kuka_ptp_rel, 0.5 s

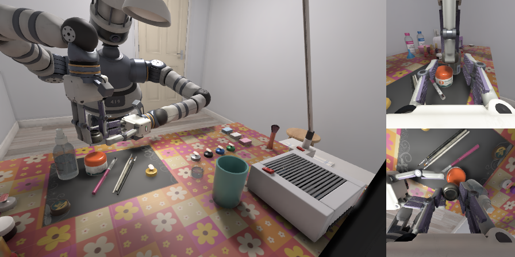R joints 148 23 66 79 119 86 22, 497 -127 856, 0 0 -100, 45 -89 0, 38. L joints 97 34 88 110 135 -16 -65, 482 -101 830, 45 -89 0, -89 -45 0, 56. Torso joints 339. Camera 1002 -150 1076, -76 51 -39, 52 85 9

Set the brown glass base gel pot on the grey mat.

R: PTP_REL {A1 -3.75, A2 -7.32, A3 0.17, A4 -22.18, A5 0.53, A6 5.84, A7 -10.14}
R: GRIP(28.5)
L: PTP_REL {A1 3.34, A2 15.15, A3 0.48, A4 13.82, A5 3.46, A6 1.93, A7 -0.27}
